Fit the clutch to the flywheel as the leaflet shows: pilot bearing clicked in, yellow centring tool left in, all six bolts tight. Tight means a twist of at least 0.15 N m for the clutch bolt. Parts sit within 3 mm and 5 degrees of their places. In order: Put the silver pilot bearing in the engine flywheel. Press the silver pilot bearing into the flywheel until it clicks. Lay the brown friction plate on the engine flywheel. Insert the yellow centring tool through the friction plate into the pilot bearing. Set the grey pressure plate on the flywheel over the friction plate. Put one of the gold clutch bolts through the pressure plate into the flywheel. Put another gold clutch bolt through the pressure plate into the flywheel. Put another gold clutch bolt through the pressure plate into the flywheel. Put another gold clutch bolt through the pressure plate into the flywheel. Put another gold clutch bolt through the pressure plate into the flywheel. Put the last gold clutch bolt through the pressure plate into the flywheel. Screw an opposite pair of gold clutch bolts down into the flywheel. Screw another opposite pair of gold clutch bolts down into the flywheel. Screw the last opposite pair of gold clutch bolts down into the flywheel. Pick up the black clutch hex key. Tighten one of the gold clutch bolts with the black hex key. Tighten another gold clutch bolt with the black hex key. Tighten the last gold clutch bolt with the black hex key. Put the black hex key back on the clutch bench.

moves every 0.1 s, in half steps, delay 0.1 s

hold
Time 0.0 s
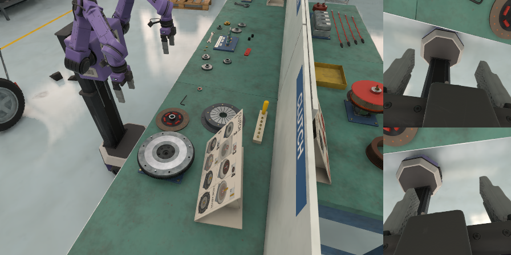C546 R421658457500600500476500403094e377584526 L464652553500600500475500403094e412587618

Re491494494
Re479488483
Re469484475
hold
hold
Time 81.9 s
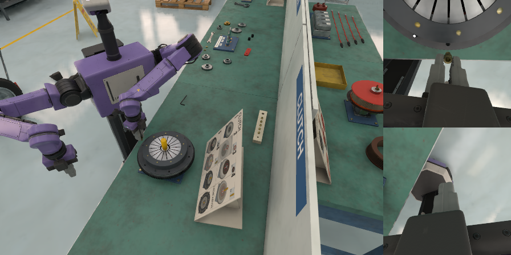C546 R382680365500600500409500459000e307635401 L433697425500600500454500411012e494610472

L500522500
L500538500
L500550500e496522484
L499550502e497524482
L498544501e498522485
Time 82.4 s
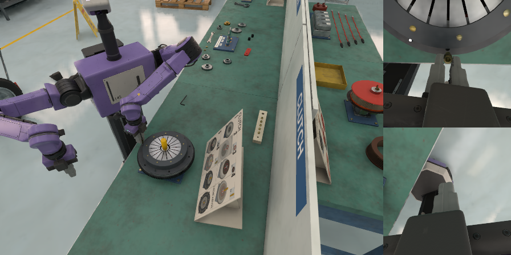C546 R382680365500600501409500459000e307635401 L433704425500600500454500411012e494611470

L500530500e499514489
L500520500e500510494
hold
hold
hold
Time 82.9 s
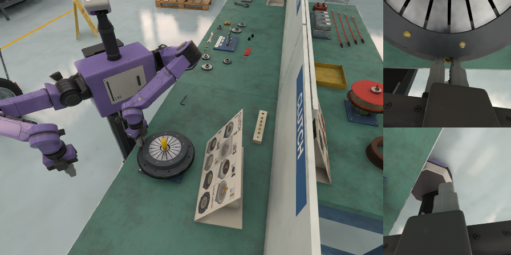C546 R382680365500600500409500459000e307635401 L433709425500600500454500411012e493615468

L499502498500500500510
L499502498500500500509
hold
hold
L499498502
L499490502
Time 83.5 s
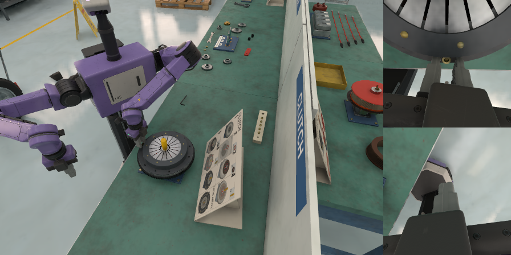C546 R382680365500600501409500459000e307635401 L433709424500600500454500411021e493615468

L503478503
L516460509498504499500
L534450518500508500500e538478540
L567454534500518500500e566486561
L596470551500524500500e589498580
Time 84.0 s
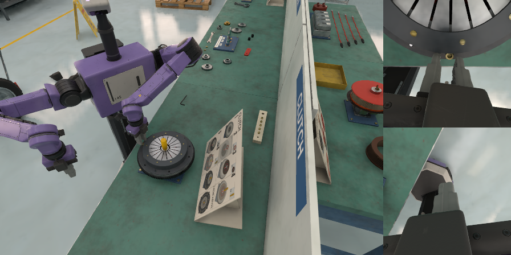C546 R382680365500600501409500459000e307635401 L435704426500600499452500412021e495612471

L619484562500532500500e602510599
L632494568500534500500e606522614
L638500570502536501500e601532625
L638502570502536499500e590540635
L638504570502536499500e577548643
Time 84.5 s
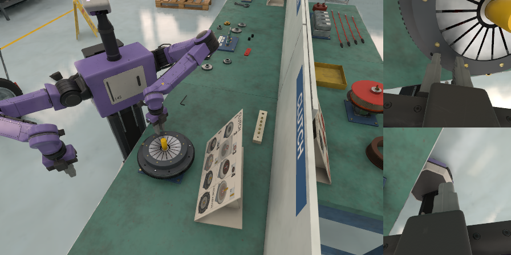C546 R382680365500600501409500459000e307635401 L459700438499600499434498425021e516614493

L639506568501538498500e563556650
L641510566501538498500e546564649
L641516566501538498500e531572649
L642520564503536497500e516576636
L643520561503536497500
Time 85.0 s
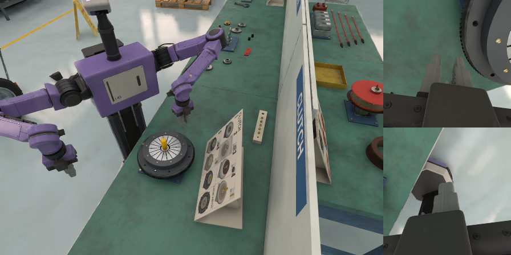C546 R382680365500600501409500459000e307635401 L487701452499600498417498445021e528627524

L644520557503536497500
L645522553502536499500
L646522549501538498500
L649522546501538498500
L650522542501536498500
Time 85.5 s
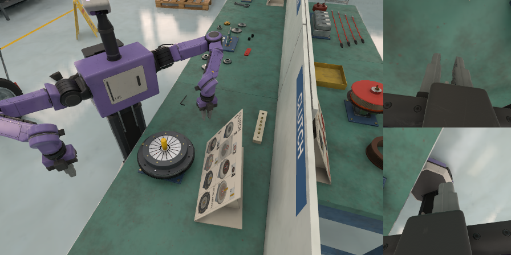C546 R382680365500600501409500459000e307635401 L517705464499600499405499469021e527641548

L651522538502536499500
L652522536502536499500
L653522534501536498500
L653522534501536496500
L653522532501536496500
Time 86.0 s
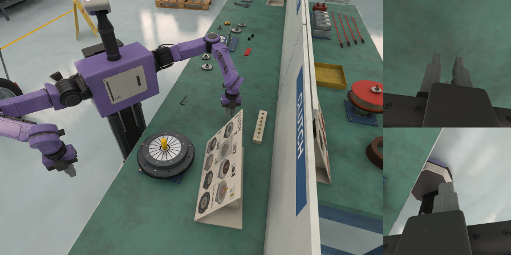C546 R382680365500600500409500459000e307635401 L548709473498600499400498495021e525645553

L654522530501538496500
L652522528499536498500e518490447
L648522527499536498500e519494435
L639520524499534498500e521500423
L613516519501528496500e514504429
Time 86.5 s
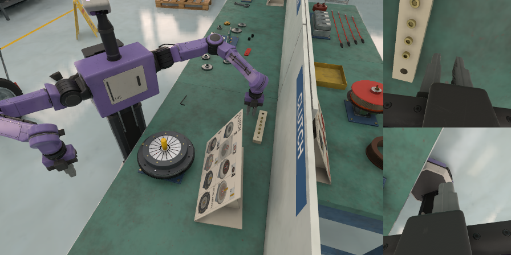C546 R382680365500600500409500459000e307635401 L579714480498600499402499521021e528642544

L582510512501520496500
L548506508
hold
hold
hold
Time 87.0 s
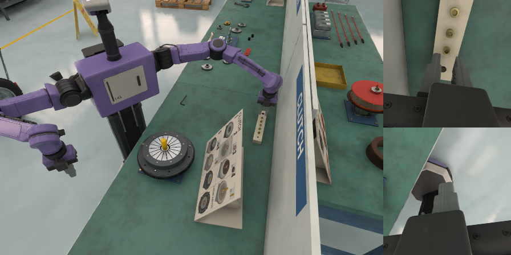C546 R382680365500600500409500459000e307635401 L596716483499600500406499534021e531643532

hold
L502508501
L502518501
L502530501
L500538500
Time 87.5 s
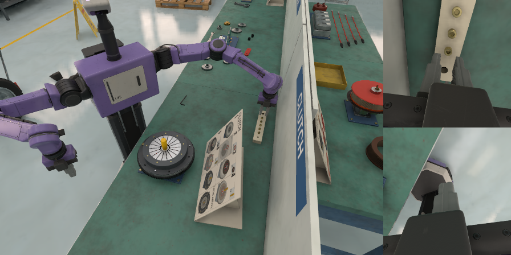C546 R382680365500600500409500459000e307635401 L596718483500600500406500534021e531644532

L500534500
L499524502
L499512502
hold
hold
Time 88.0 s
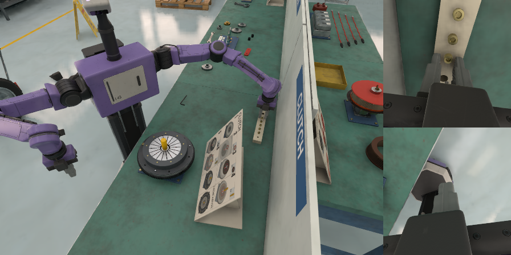C546 R382680365500600500409500459000e307635401 L596724483500600500406500534021e531645531

L500500500
hold
hold
L500500500500500500479
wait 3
L500494500
L500484500
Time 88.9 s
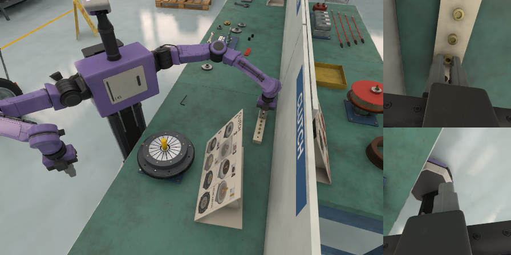C546 R382680365500600500409500459000e307635401 L596724483500600500406500534012e531645531

L490468499
L472452496498498499500
L441446495500494500500
L405452491500490500500
L376462491499486502500
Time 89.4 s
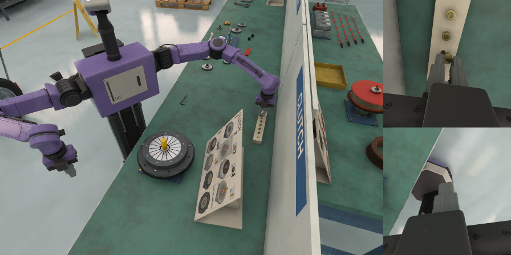C546 R383680365500600501409500459000e307635401 L592717482501600499406501533012e530643536

L358472488499484502500
L351476488501484502500
L348478487501484502500
L348478485501484502500
L348478485501482502500
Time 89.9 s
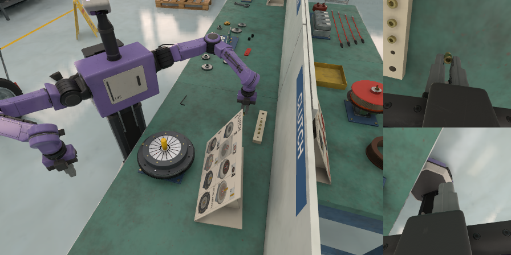C546 R382680365500600501409500459000e307635401 L564710479501600499403501523012e525645553

L348478485501482502500
L348478485499482502500
L348478478499484502500
L350478473499484502500
L352478465501484502500
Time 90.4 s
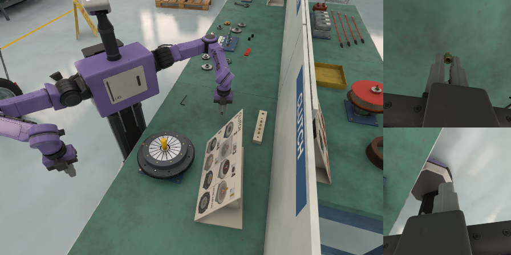C546 R382680365500600501409500459000e307635401 L533706475501600499401501510012e522648559

L354478457501482502500e527456435
L356480450501482502500e531446415
L356480445499482504500e526434395
L356480443499484504500e519426378
L356478443499484504500
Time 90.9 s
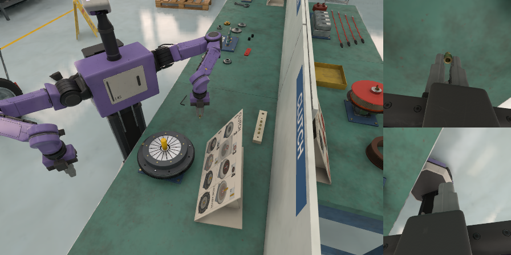C546 R382680365500600500409500459000e307635401 L503701465501600500400501498012e527639545

L356480443499484502500
L356480443499482502500e477420350
L360486444499482502500e463430349
L365492448499484504500e450444356
L386500456499488504500e448460379
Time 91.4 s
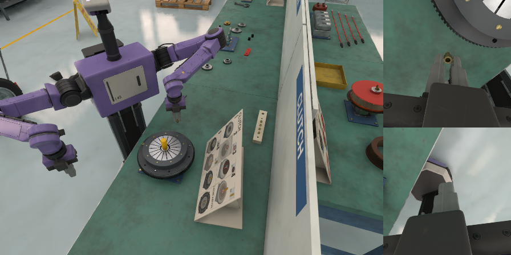C546 R382680365500600500409500459000e307635401 L474697453502600500401502485012e526621515

L414506466499490504500e457478410
L447508480
L474506490
hold
hold
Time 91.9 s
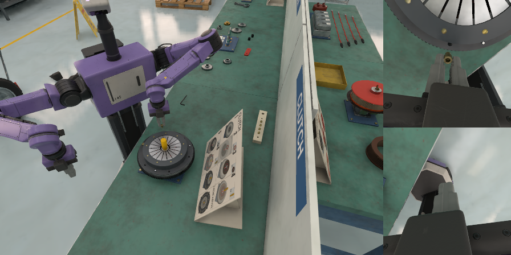C546 R382680365500600501409500459000e307635401 L457697446500600500402500479012e518616497

L498500499
hold
hold
hold
L500510500
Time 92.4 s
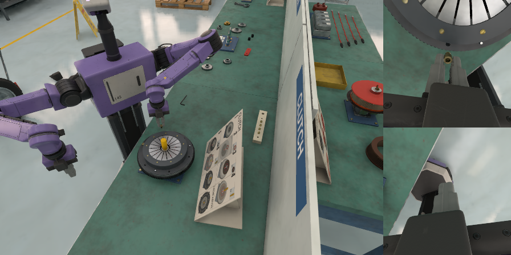C546 R382680365500600501409500459000e307635401 L457697446500600500402500479012e518616496

L499522502
L499538502
L498550499
L498550499e500524477
L500544500e501524482
